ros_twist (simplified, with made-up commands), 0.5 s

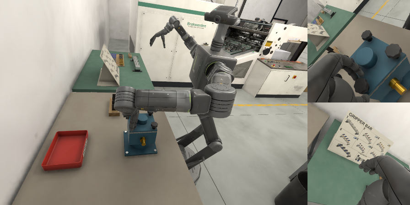R 331 -384 365, 0 0 -100, 100 0 0, 96, tips 15 -12 123, 21 106 124, 4 106 125, -13 107 122, -28 104 102. L 420 439 183, 0 0 -100, 4 100 0, 36, tips 15 -21 124, 24 -72 125, 7 -72 125, -10 -40 66, -21 -40 59. Base. Camera 373 945 641, -5 -84 -54, -99 -2 13

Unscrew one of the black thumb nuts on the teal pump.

right_twist: {linear: {x: 0.002, y: -0.002, z: -0.001}, angular: {x: 0.00, y: 0.00, z: 0.00}}
right_gripper: {position: 0.096}
right_thumb: {thumb_x: 0.000, thumb_y: 0.000, thumb_z: 0.000}
right_index: {index_x: 0.000, index_y: 0.000, index_z: 0.000}
right_middle: {middle_x: 0.000, middle_y: 0.000, middle_z: 0.000}
right_ring: {ring_x: 0.000, ring_y: 0.000, ring_z: 0.000}
right_little: {little_x: 0.000, little_y: 0.000, little_z: 0.000}
left_twist: {linear: {x: 0.003, y: -0.003, z: 0.001}, angular: {x: -0.01, y: 0.00, z: -1.91}}
left_gripper: {position: 0.026}
left_thumb: {thumb_x: 0.001, thumb_y: -0.011, thumb_z: 0.000}
left_index: {index_x: 0.000, index_y: 0.010, index_z: 0.000}
left_middle: {middle_x: 0.000, middle_y: 0.013, middle_z: 0.000}
left_ring: {ring_x: 0.000, ring_y: 0.000, ring_z: 0.000}
left_little: {little_x: 0.000, little_y: 0.000, little_z: 0.000}
cmd_vel: {linear: {x: 0.000, y: 0.000}, angular: {z: 0.000}}
